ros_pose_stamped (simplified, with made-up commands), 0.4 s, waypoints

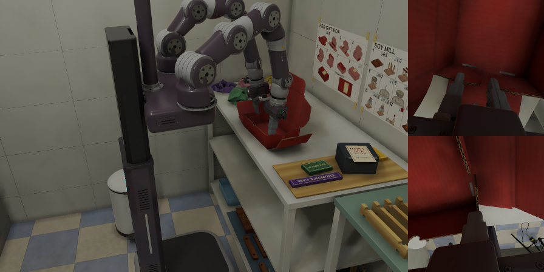R 412 -40 81, -13 0 -99, 2 -100 0, 0. L 472 194 76, 16 -11 -98, -99 -2 -16, 36. Base. Camera -213 -1230 768, 24 85 -47, 96 -29 -3
right_pose: {position: {x: 0.4117, y: -0.0403, z: 0.0812}, orientation: {x: 0.998, y: 0.010, z: -0.066, w: 0.001}}
right_gripper: {position: 0.0000}
left_pose: {position: {x: 0.4722, y: 0.1943, z: 0.0762}, orientation: {x: -0.707, y: 0.700, z: -0.095, w: 0.019}}
left_gripper: {position: 0.0361}
base: {forward: 0.0000, left: 0.0000, turn_left: 0.000}

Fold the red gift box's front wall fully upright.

right_pose: {position: {x: 0.4173, y: -0.0410, z: 0.0747}, orientation: {x: 0.998, y: 0.011, z: -0.067, w: 0.000}}
right_gripper: {position: 0.0003}
left_pose: {position: {x: 0.4521, y: 0.1946, z: 0.0755}, orientation: {x: -0.713, y: 0.699, z: -0.023, w: -0.053}}
left_gripper: {position: 0.0729}
base: {forward: 0.0001, left: 0.0000, turn_left: 0.000}
